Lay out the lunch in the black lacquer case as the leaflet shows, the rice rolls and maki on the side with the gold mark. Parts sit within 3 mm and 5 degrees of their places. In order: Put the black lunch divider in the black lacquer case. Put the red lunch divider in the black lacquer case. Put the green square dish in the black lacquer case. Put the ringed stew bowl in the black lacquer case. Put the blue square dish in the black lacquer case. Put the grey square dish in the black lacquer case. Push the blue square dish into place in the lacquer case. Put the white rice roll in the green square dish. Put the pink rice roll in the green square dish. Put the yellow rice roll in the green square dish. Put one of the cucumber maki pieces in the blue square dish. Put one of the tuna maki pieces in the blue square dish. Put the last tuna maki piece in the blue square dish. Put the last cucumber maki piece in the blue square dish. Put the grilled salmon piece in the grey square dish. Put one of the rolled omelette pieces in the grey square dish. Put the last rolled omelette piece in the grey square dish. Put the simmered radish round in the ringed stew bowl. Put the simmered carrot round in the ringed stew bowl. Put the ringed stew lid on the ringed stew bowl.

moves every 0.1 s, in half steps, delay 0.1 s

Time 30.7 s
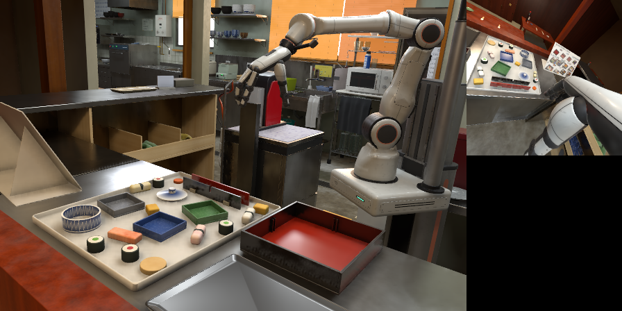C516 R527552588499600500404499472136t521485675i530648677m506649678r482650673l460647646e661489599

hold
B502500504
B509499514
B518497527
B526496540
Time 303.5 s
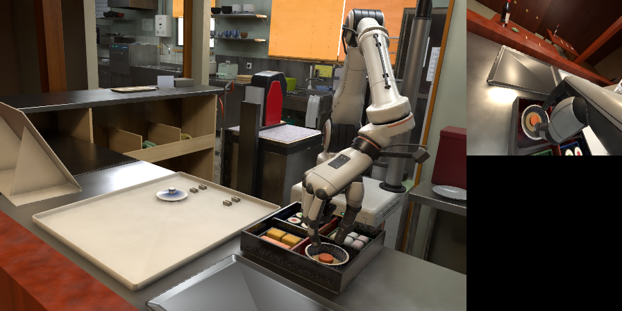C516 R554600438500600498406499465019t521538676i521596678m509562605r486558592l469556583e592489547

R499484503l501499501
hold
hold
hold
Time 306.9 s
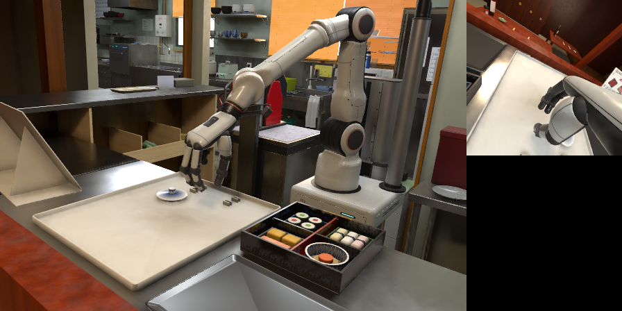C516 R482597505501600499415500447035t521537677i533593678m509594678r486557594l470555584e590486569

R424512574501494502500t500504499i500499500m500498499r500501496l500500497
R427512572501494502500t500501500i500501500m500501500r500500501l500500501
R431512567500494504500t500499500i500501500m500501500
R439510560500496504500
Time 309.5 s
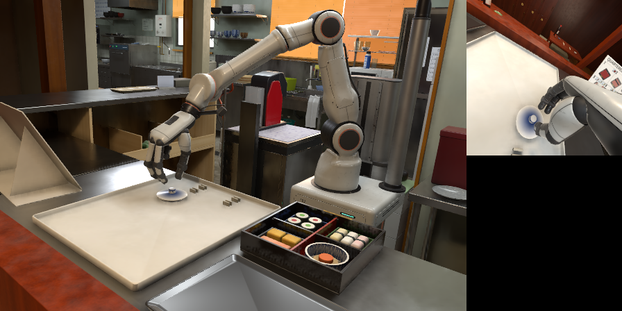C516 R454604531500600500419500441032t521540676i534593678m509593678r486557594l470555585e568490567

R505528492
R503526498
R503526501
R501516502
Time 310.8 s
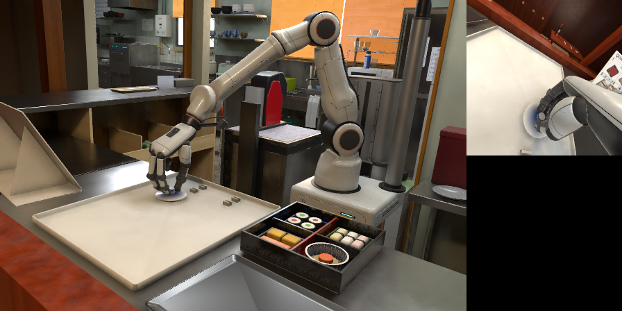C516 R455612530500600500419500441018t521546677i534585678m509586677r486557594l470555585e565491566

Rt500506499i500498500m500497500r500500496l501501496
Ri500498500r500500496l501501496
Rr500500496
Rt500505498i500496499m500497499r500501496l500501497
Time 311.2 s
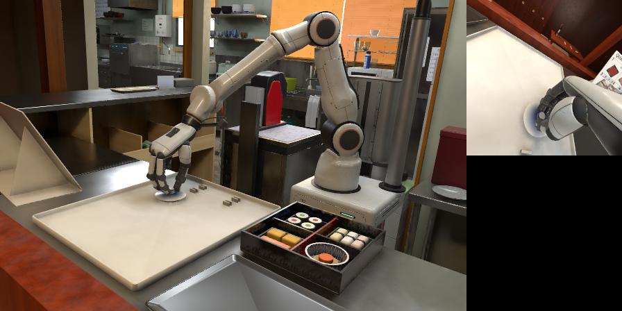C516 R455612530499600500419500441014t522549676i533585678m509585677r486557588l470556579e565491566

R502496499t500506498r500501496l500501497
R503474498r500501496l500501497
R508450495r499501496l500501497
R531446474
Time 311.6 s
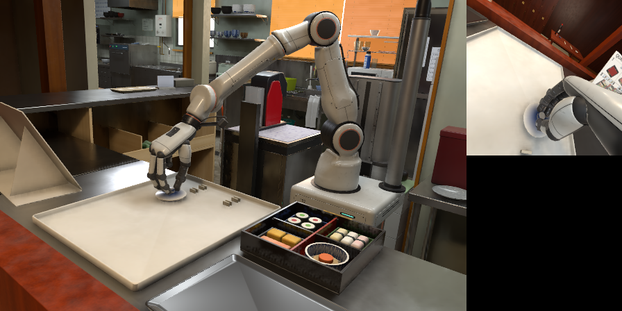C516 R455608529499600500419499441013t521549676i534584678m509584677r486558582l470558575e568490567

R558460449t501506499r499502498l500501498
R574474434
R580480428
R582484427r500502499
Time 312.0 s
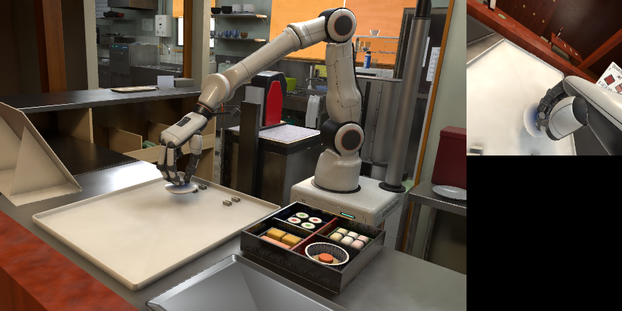C516 R466601520499600500419499441013t521549676i534584678m509584677r486560580l469559572e578487566

R583484426
R582486427501500497500
R581486425
R581488425
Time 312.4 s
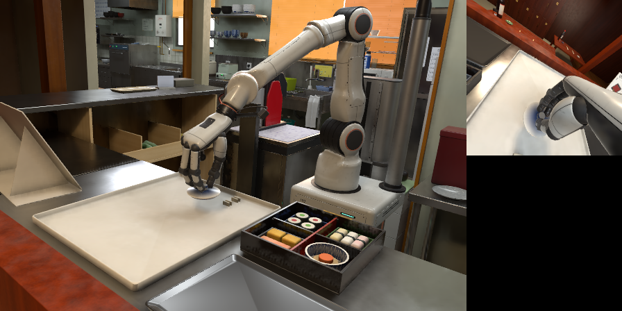C516 R484598503499600500419499441013t522549676i534584678m509584677r486561579l469559572e590486569

R581490425499500498500
R582492427
R581494425
R581496425
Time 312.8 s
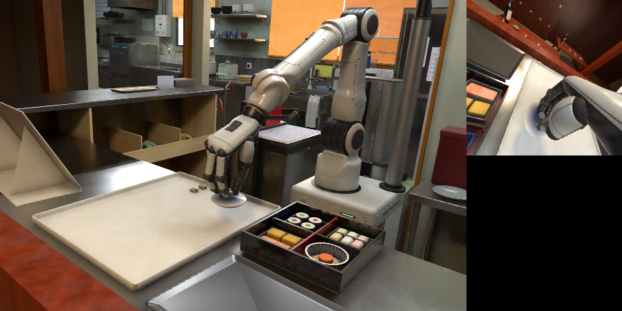C516 R502596487499600500419499441013t522549676i534584678m509584677r486561579l469559572e595486572

R582498424499500498500
R581500425
R581502425
R580504424
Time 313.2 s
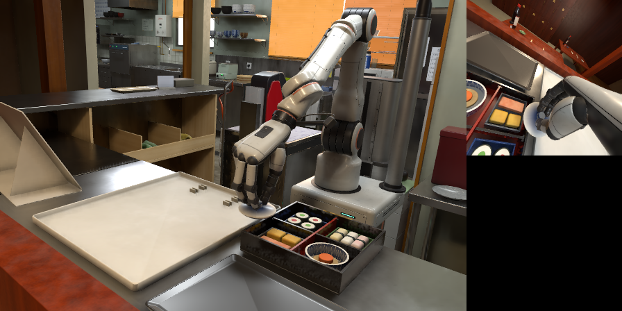C516 R520595470499600500419499441013t522549676i534584678m509584677r486561579l469559572e595486572

R580504424
R579506427498500497500
R579504427
R575504431t502506499i499496499
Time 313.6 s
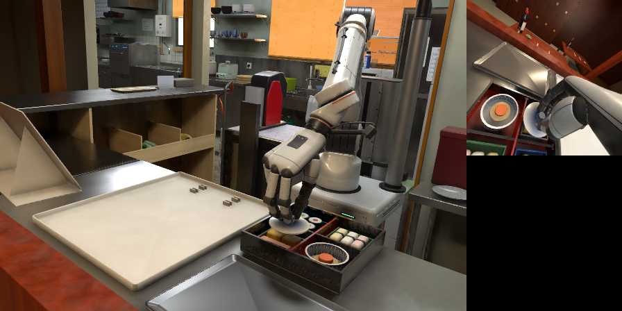C516 R538596454499600500419500441013t522549676i534584678m509584677r486561579l469559572e592486565

R568504438497500499500
R551504454
R535502469
R516500488
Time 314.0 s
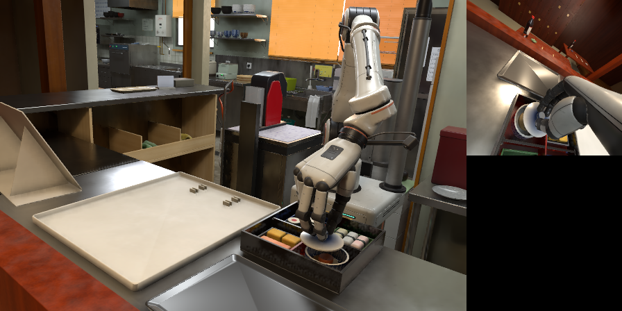C516 R553598440499600500419499442013t522549677i534584678m509584677r486561579l469559572e591487555

R503496498
hold
R499498503
hold
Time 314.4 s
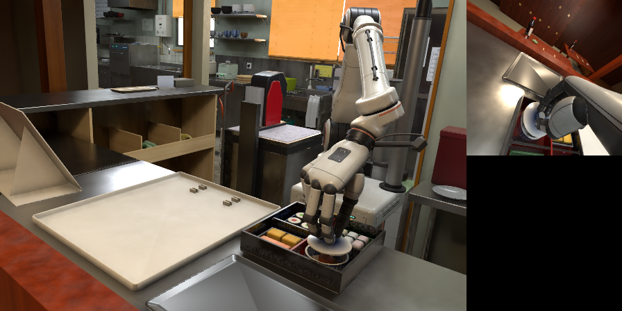C516 R555598438500600499419499442013t523549677i534584678m509584677r486561579l469559572e591487554

hold
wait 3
R498508504
R498520504
R498520504
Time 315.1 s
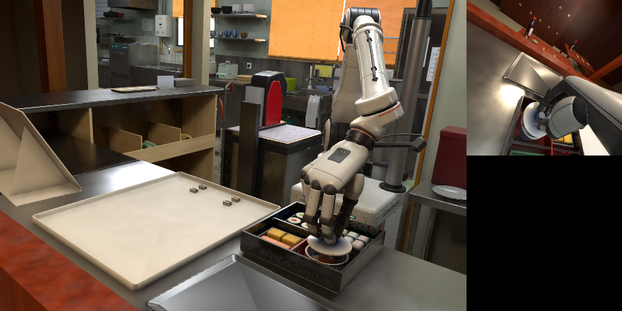C516 R555598438500600499419499441013t523549677i534584678m509584677r486561579l469559572e591487554

R498512504
R499510503
R499510503
hold
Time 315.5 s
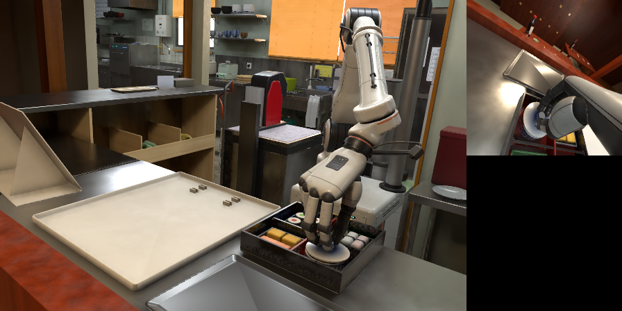C516 R555603438500600499419499442013t523549677i534584678m509584677r486561579l469559572e591488552

hold
R499500503
hold
hold
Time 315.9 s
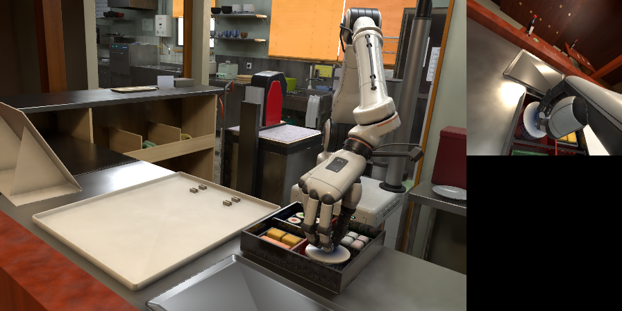C516 R555603438500600499419499442013t522549677i534584678m509584677r486561579l469559572e591488552

R499500503t500505498m500499500
Rt500502500i500499500
Rt500499500i500501500m500501500
Rt500498500i500501500m500501500
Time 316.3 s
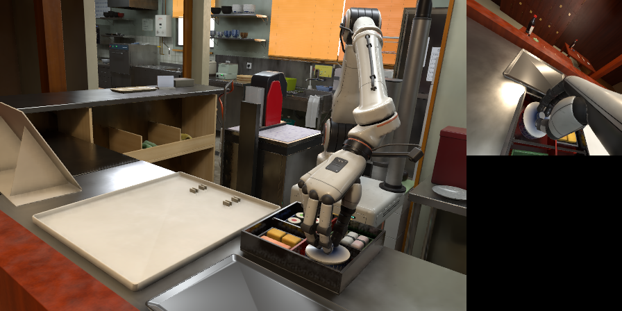C516 R555603438500600499419499442015t522548677i534585678m509584677r486561579l469559572e591488552

Rt500498500i500502500m500502500
Rt500498500i500503500m500503500
Rt500498500
Rt500498500r500498506l501498505
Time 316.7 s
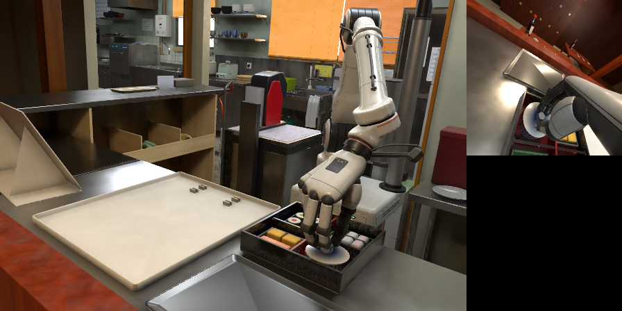C516 R555603438500600499419499442020t522546677i534588678m509587677r486561579l469559572e591488552

Rm500501500r500498505l500498505
Rr500497509l501498508
Rt500499500r500500505
Rr500501505l500500504
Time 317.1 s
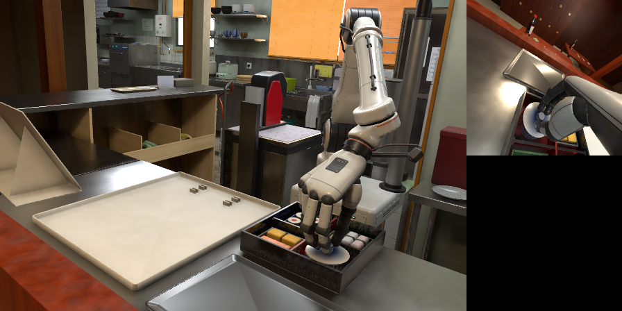C516 R555603438500600499419499442022t522545677i534588678m509588677r486558588l469556579e591488552

Rr500500503l500500502
Rl500500502
Rr500499502l501500502
Rr500499502l501500502
R498498504r500499502l501499501
hold
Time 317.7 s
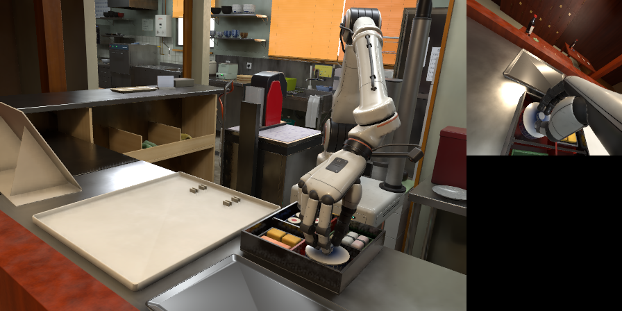C516 R555603438500600499419499442023t522544677i534588678m509588677r486558592l470556584e591488552

hold
hold
R500474504
R497450511t500498500i500503500m500503501
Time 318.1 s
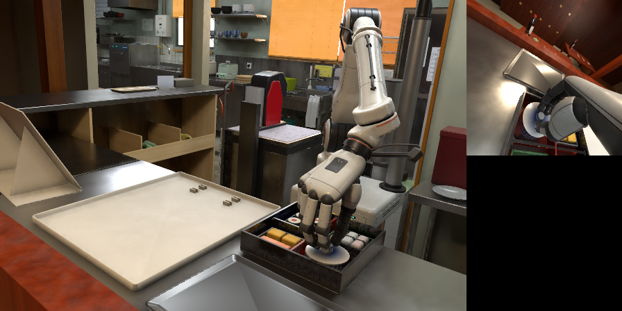C516 R554603439500600499419500442023t522544677i534588678m509588677r486557594l470555584e591488552

R492436536t500492500i500509500m500509501
R484440565502500499500t500487500i500514500m500514500
R480444584t500484500i500515500m500515500
R476450593
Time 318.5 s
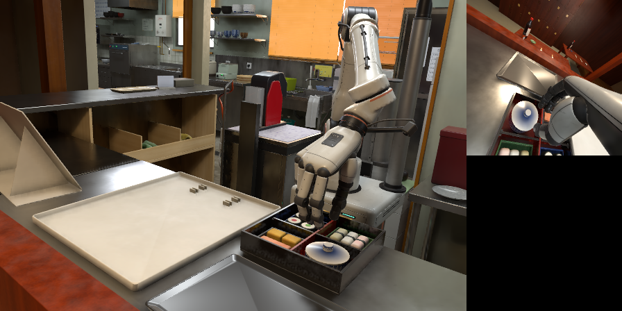C516 R552590448500600499419499442044t522534677i534600678m509600678r486557594l470555584e592486563

R475456599m500505500
R477464599
R479472594
R480480584
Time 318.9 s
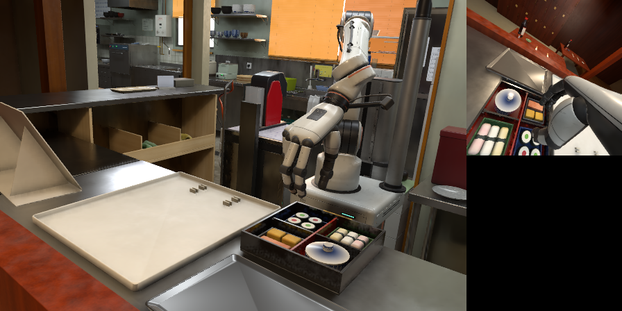C516 R547581469500600498419499441060t522526677i534607678m509607678r486557594l470555584e598487586

R484486565504500500500
R488490545
R493494523
R495498508
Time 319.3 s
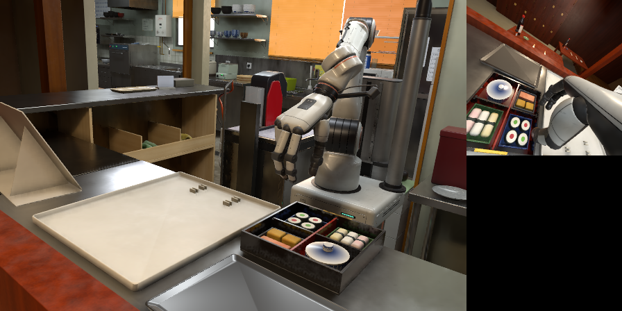C516 R544578481500600499419499441060t522526677i534607678m509607678r486557594l470555584e605491599

hold
hold
R500500500
hold
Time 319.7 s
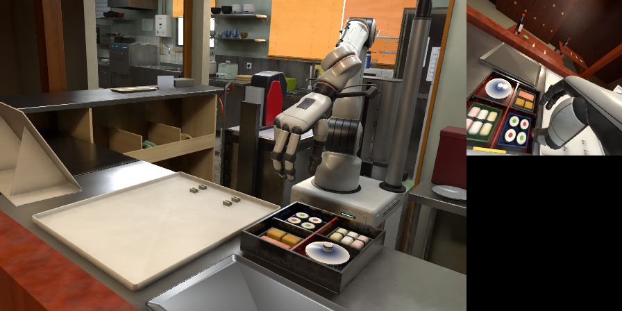C516 R544578482500600500419500441060t522526677i534607678m509607678r486557594l470555584e605491599

R500500500
hold
R500500500
hold
